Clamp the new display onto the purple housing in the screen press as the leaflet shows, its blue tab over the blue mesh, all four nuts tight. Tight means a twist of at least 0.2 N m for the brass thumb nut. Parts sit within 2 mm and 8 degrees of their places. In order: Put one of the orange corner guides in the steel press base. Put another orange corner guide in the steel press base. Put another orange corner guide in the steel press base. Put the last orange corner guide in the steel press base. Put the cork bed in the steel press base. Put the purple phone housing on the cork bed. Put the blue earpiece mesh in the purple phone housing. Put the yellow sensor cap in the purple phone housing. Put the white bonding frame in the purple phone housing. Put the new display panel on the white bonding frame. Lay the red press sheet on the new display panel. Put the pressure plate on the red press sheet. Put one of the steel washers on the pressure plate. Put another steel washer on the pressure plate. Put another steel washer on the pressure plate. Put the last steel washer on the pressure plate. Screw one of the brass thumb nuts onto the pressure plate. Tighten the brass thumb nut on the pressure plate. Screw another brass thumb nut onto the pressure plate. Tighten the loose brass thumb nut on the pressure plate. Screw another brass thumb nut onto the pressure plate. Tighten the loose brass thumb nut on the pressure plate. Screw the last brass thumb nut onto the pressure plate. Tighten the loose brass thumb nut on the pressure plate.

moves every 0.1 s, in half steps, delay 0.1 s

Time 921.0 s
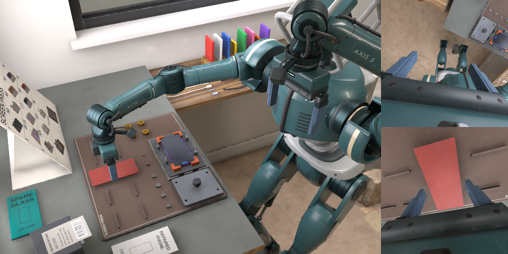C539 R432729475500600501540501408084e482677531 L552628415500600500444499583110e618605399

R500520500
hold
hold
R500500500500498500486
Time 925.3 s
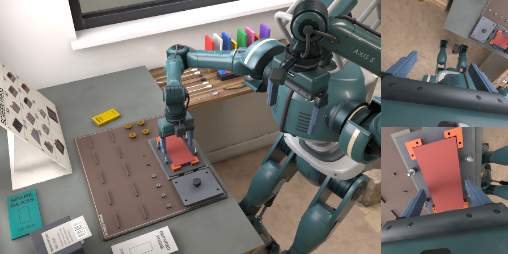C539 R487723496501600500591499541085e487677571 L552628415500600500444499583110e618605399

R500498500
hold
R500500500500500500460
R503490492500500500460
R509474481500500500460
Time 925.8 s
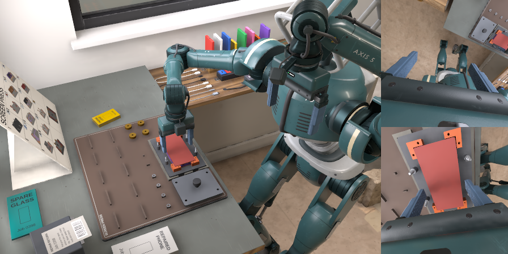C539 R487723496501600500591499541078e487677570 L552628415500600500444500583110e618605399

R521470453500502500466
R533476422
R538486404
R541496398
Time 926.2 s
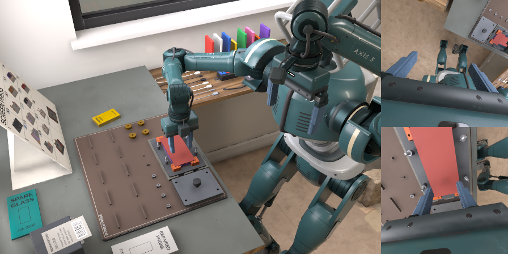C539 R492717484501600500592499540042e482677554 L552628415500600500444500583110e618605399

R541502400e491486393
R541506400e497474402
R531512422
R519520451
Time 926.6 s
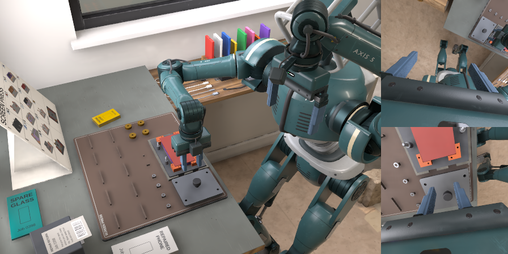C539 R501718462500600501592499540039e481674532 L552628415500600500444500583110e618606399

R510518477
hold
hold
hold
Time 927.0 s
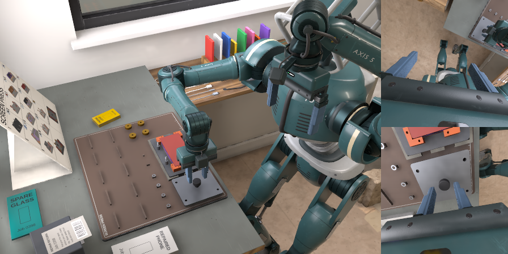C539 R503721458500600501592499540039e482675529 L552628415500600500444500583110e618606399

R498512502
R498524502
R500530502
R500526500
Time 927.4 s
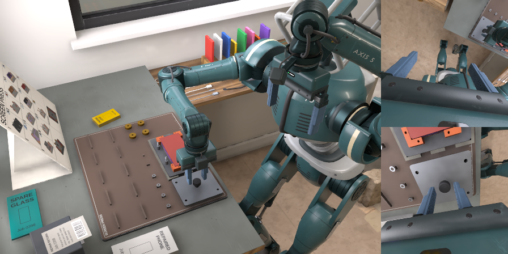C539 R503724458501600500592499540039e482677530 L552628415500600500444500583110e618606399

R500516500
hold
hold
hold
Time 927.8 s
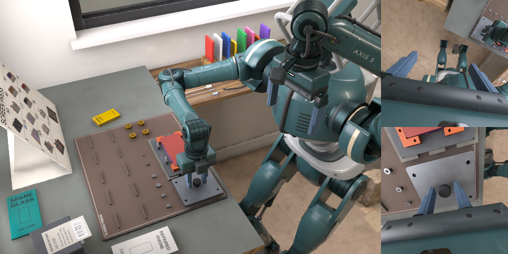C539 R503727458501600500592499540039e482678530 L552628415500600500444499583110e618606399

R500500500500500498461
hold
hold
hold
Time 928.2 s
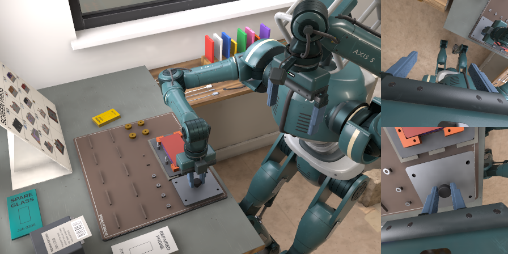C539 R503727458501600500592498540025e482678530 L552628415500600500444499583110e618606399

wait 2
R500486502
R498464504
R488442525
R476430565
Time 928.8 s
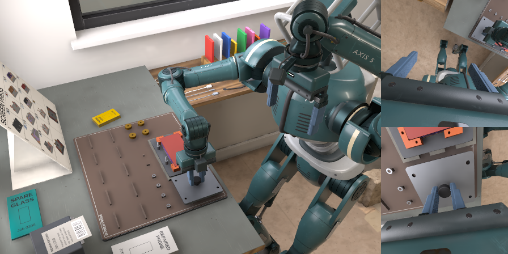C539 R502722459501600501592498540025e481675533 L552628415500600500444499583110e618606399

R462440596
R454464611
R452484617500500500500
R452498617
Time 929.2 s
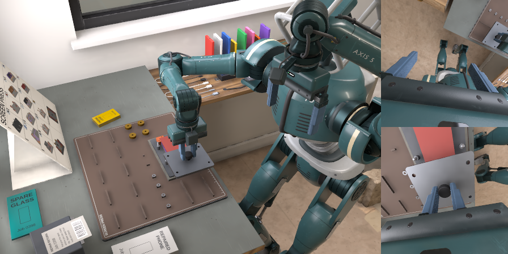C539 R493712480501600500592499540025e482672557 L552628415500600500444499583110e618606399

R459512600
R476524563
R488524527
R495512508
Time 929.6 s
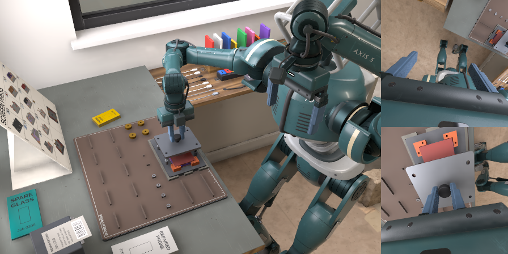C539 R486715498501600500592499540025e487673572 L552628415500600500444499583110e618606399

hold
hold
hold
R500502500
R500506500
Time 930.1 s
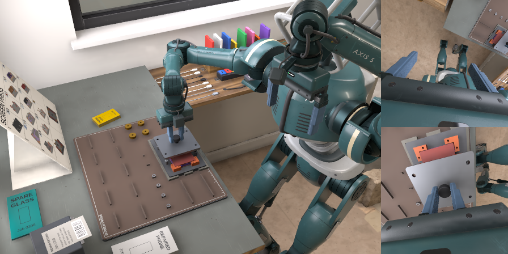C539 R486716498501600500592499540025e487673573 L552628415500600500444499583110e618606399

R502508502
R502508500
R500508500
R500508500
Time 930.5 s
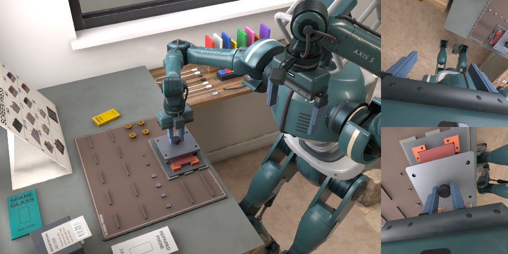C539 R486718498501600500592499540025e487674573 L552628415500600500444500583110e618606399

R500508500
R500508500
R500508500
R500506500
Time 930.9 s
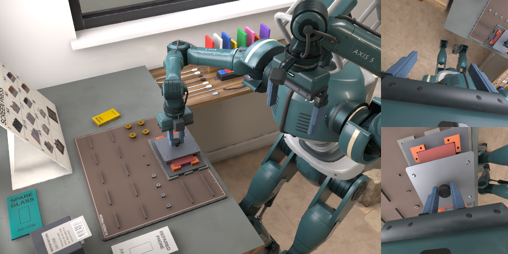C539 R486721498501600500592499540025e488675573 L552628415500600500444500583110e618606399

R500502500
R500500500
hold
hold
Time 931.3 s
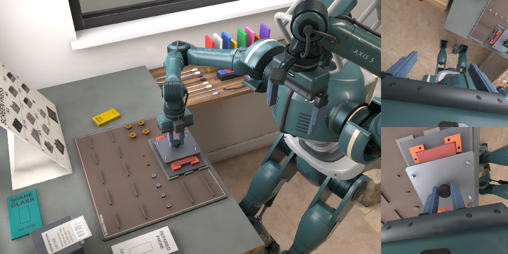C539 R486722498501600500592499540025e488675573 L552628415500600500444500583110e618606399

R500500500500500500514
hold
hold
hold
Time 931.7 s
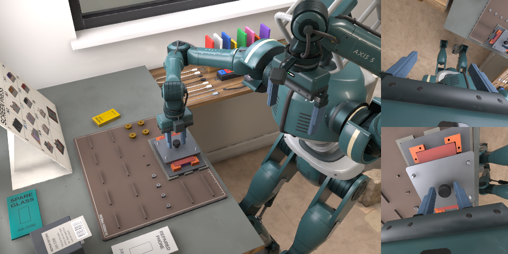C539 R486722498501600500592499540039e488675573 L552628415500600500444499583110e618606399

R500496500
R502478500
R502464500
R500472500
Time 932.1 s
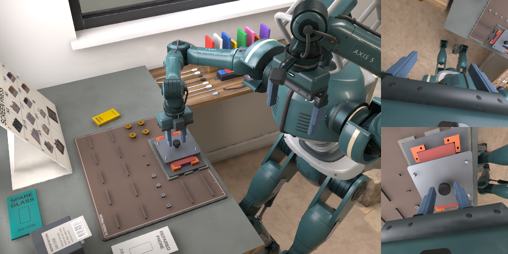C539 R486717498501600500592499540039e487674573 L552628415500600500444499583110e618606399

hold
hold
hold
R497488486500484500481e493490484
R494478466500464500500
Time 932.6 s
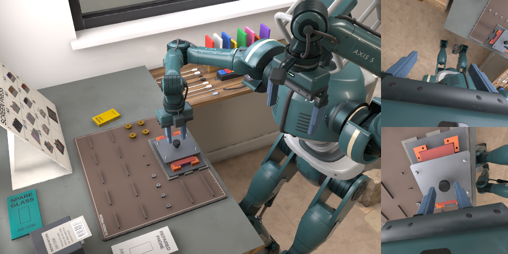C539 R486716498501600500591499541039e487672571 L552628415500600500444499583110e618605399

R488482435500442500500
R482490409500424500500
R479498396500416500500
R479506394500414502500
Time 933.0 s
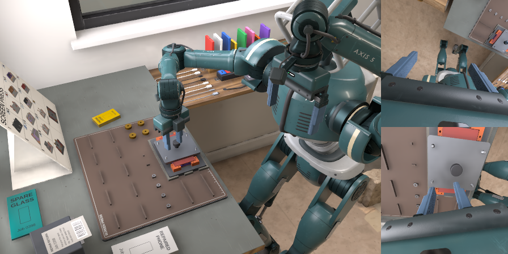C539 R483712482502600501562498579032e481672553 L552628415500600500444500583110e618605399

R479514396498416502500
R479522398498416500500
R480542406498414502500
R483556421498418502500
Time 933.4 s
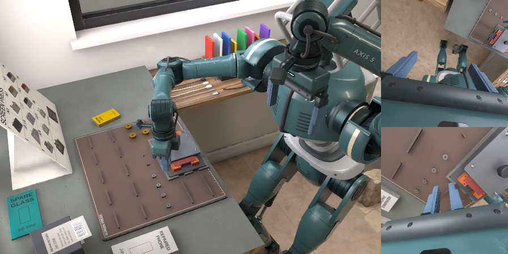C539 R478716459502600501502499600020e481673531 L552628415500600500444500583110e618605399

R489556451500436502500
R493544480498458502500
R498526494498480500500
hold
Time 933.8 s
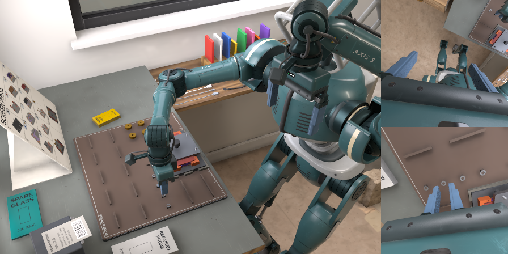C539 R477727450501600501460499592020e483677525 L552628415500600500444500583110e618605399

R500502500
R500502502500500502500
hold
hold
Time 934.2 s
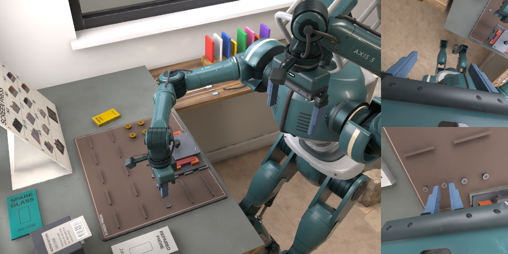C539 R477728450500600501460499592020e483677525 L552628415500600500444500583110e618605399

R498506498
R498514498
R500518500
R500518500
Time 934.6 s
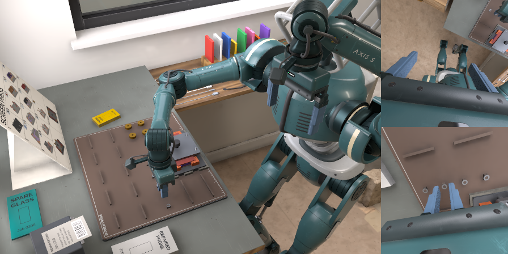C539 R476729450500600501460499592020e483678525 L552628415500600500444499583110e618605399

R500512500
hold
hold
R500498500500500500489
